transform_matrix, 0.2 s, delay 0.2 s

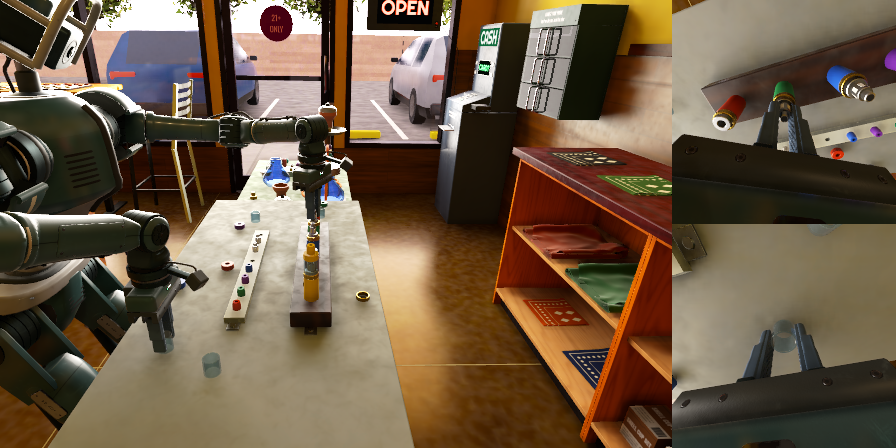R 308 -250 24, 0 0 -100, -2 -100 0, 27. L 565 118 117, 1 0 -100, -49 -87 0, 13. Base. Camera 590 -853 506, 3 92 -40, 100 -3 2
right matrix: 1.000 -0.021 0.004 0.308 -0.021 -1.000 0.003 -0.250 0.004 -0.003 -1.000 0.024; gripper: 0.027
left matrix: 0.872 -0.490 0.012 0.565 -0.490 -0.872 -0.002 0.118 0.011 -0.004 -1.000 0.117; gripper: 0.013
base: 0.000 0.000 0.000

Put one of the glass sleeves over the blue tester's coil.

right matrix: 1.000 -0.022 -0.001 0.311 -0.022 -1.000 0.003 -0.250 -0.001 -0.003 -1.000 0.023; gripper: 0.021
left matrix: 0.871 -0.491 -0.007 0.565 -0.491 -0.871 0.002 0.118 -0.007 0.002 -1.000 0.119; gripper: 0.000
